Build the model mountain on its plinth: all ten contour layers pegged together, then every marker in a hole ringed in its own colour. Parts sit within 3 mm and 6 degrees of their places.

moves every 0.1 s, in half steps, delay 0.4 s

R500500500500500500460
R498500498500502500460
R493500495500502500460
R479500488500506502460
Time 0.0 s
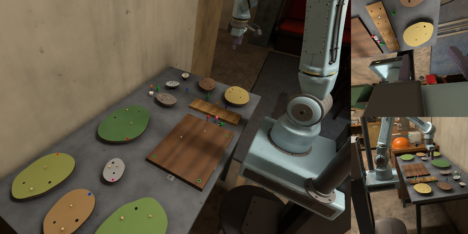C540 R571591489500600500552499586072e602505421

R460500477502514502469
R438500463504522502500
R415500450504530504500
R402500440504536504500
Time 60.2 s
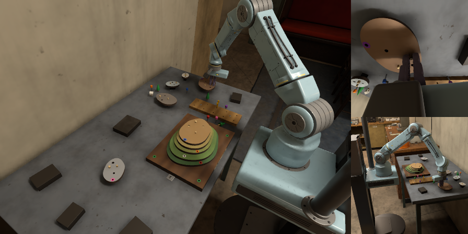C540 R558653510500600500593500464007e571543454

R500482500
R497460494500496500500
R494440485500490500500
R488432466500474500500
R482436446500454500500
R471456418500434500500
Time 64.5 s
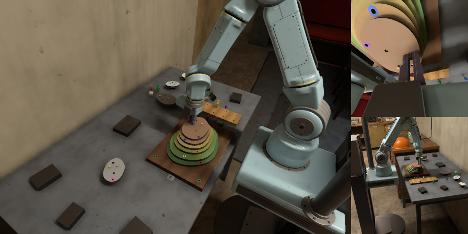C540 R523641412500600500426500567007e563518413

R502500500500500500507
hold
R500500500
hold
hold
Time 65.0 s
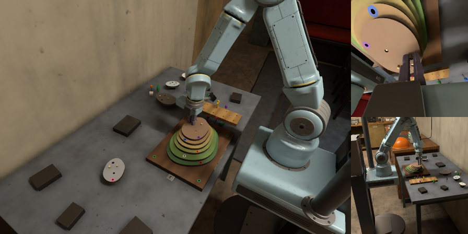C540 R523641411500600500426500567010e563518413

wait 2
R502490498e510496501
R504482496e518490500
R504476498e523488497
R500476502e520488498
R494484513500502500500e511496505
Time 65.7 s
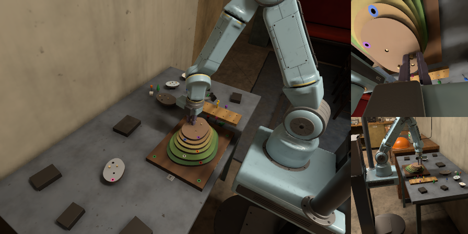C540 R523641411500600500426500567014e563518413

R487494529e502504516
R476500552500504500500e497514530
R468500571500506500500e495520540
R462500588500508500500e494526548
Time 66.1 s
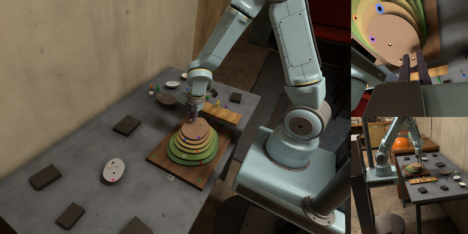C540 R523636412500600500426500567014e568516412

R456498600500508500500e492530553
R454498603500508500500e490534553
R454500603502508500500e486538553
R454506603502508500500e484544552
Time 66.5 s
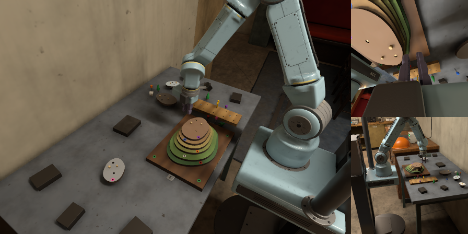C540 R518636424500600500429500570014e568518418

R456512602500508500500e480550550
R459528592500506500500
R465540578502506502500
R475548556
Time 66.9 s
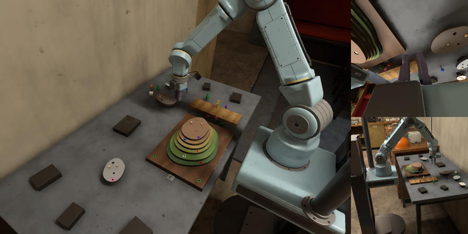C540 R508635447500600501433500574014e565526430

R484548534500502500500
R490534515500502500500
R498518504
hold
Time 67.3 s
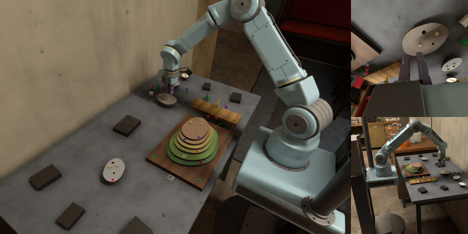C540 R500642466500600501437500577014e560538441

hold
hold
hold
hold
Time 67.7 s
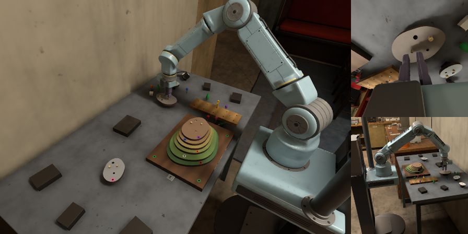C540 R499649469500600500437500578014e557544445

R500502502
R500504502
R500510502
R498514500
R498516500
R500516502
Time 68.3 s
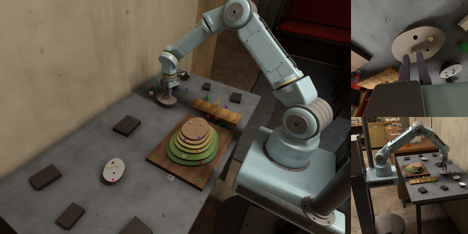C540 R499649469500600501437500578014e557544445

R500512502
R498506500
R498502500
hold
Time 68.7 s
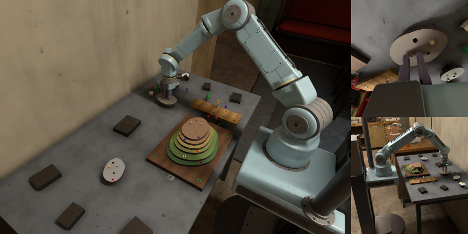C540 R499652470500600501437500578014e556546445

hold
hold
R500500500500500500486
hold
hold
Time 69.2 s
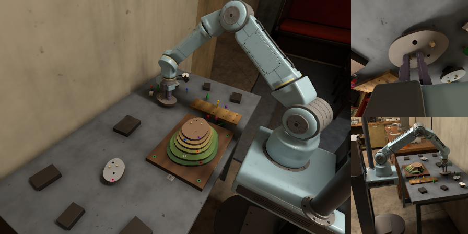C540 R498653470500600501437500578014e555547446

hold
hold
hold
hold
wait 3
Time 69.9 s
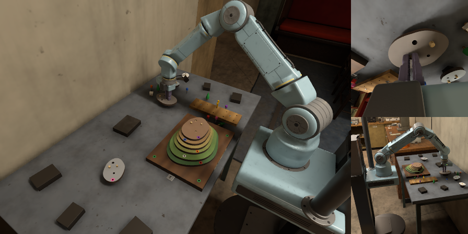C540 R498653470500600501437500578005e555547446

R500492500
R500482498
R503460492500504500500
R508440483500510500500
R517426462500524500500
R527428437500540500500
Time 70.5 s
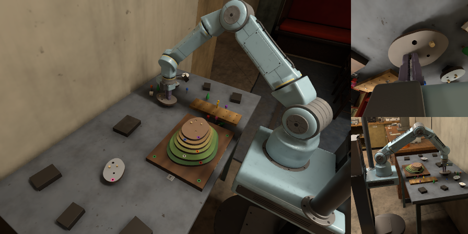C540 R498652470500600501437500578005e555547446

R539446408500556500500
R545468386498568500500
R550486377498576498500
R553496373498578498500
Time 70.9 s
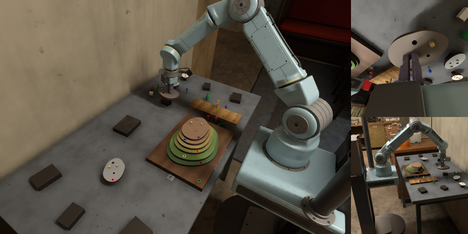C540 R501639464500600501449499586005e559538440

R553502371500578500500
R553502375500578500500
R549500387498572500500
R541500404498560500500
